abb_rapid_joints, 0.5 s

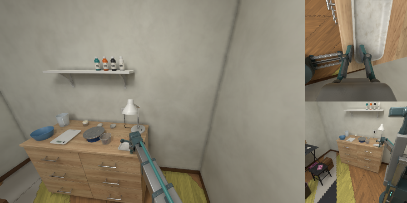R joints -33 93 122 122 3 -70 -59, 709 437 22, 30 25 -92, 95 -1 30, 22. Torso joints 527. Base. Camera 47 180 738, 93 10 -35, 11 -99 0
MoveAbsJ [-32.7,92.8,121.9,121.8,3.2,-70.0,-59.4], vmax, fine, tool0;
g_MoveTo 21.5;
Set_torso [527.3];
Set_base [0.0,0.0,0.0];

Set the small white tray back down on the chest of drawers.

MoveAbsJ [-32.6,93.5,119.8,119.8,3.3,-70.8,-59.3], vmax, fine, tool0;
g_MoveTo 23.2;
Set_base [-0.1,0.0,0.0];
